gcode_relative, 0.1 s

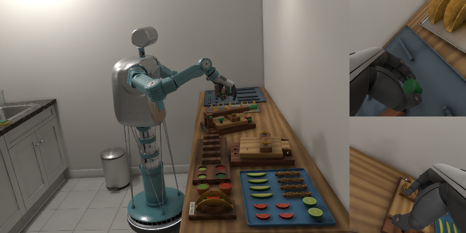R 563 -375 275, 3 16 -99, 97 -25 -1, 29, tips 15 17 124, 15 77 125, 6 43 74. L 548 488 77, 0 0 -100, -100 1 0, 25, tips 15 -25 124, 24 -65 126, 7 -66 126. Base. Camera 507 -1996 734, -14 94 -31, 99 11 -11

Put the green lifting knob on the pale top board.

T1 G91 G1 X0.0 Y0.0 Z0.0 A0.0 B0.0 C0.0 S28.2
T2 G91 G1 X-0.1 Y0.0 Z21.8 A0.0 B0.0 C0.0 S10.9
